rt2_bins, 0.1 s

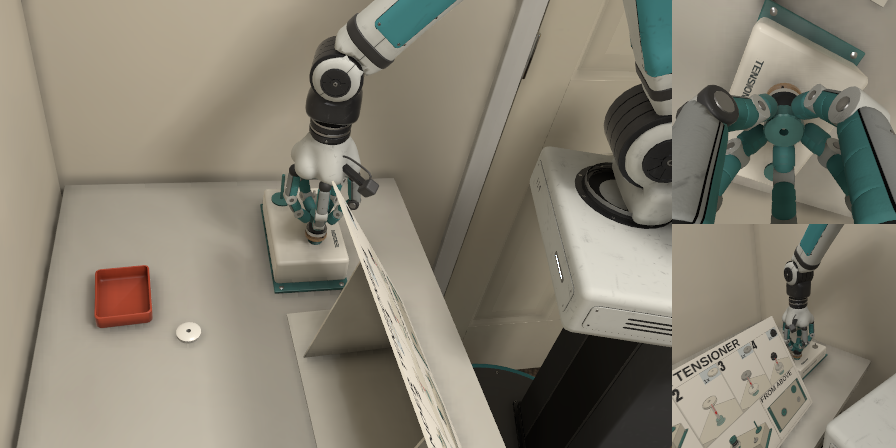R 501 -3 896, 0 0 -100, 98 -20 0, 26, tips 0 -22 148, 21 -7 147, 12 16 148, -12 17 147, -19 -6 148. Base. Camera 485 765 1550, -1 -75 -66, -99 -9 12

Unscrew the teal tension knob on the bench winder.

0 128 128 128 128 128 166 240 128 131 126 122 130 125 125 123 125 131 124 125 134 130 125 128 128 128
